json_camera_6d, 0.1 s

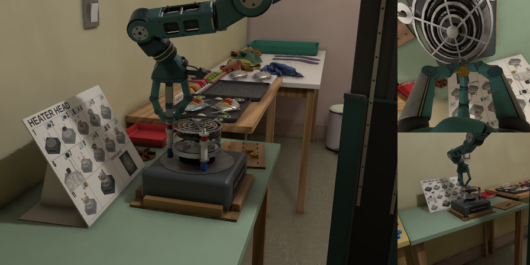R -73 -42 1179, -1 95 30, -86 15 -48, 18, tips 0 -17 151, 14 8 152, -17 10 152. Base. Camera 517, 1 -95 -30
{"arm": {"position": [-0.073, -0.042, 1.179], "rotation": [0.502, 0.261, -0.824, -0.865, 0.145, -0.481], "gripper": 0.018, "thumb": [0.000, -0.017, 0.151], "index": [0.014, 0.008, 0.152], "middle": [-0.017, 0.010, 0.152]}, "base": [0.000, 0.000, 0.000]}

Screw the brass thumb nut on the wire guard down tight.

{"arm": {"position": [-0.073, -0.044, 1.180], "rotation": [0.498, 0.262, -0.827, -0.867, 0.144, -0.477], "gripper": 0.000, "thumb": [0.000, -0.013, 0.150], "index": [0.009, 0.005, 0.149], "middle": [-0.011, 0.007, 0.150]}, "base": [0.000, 0.000, 0.000]}
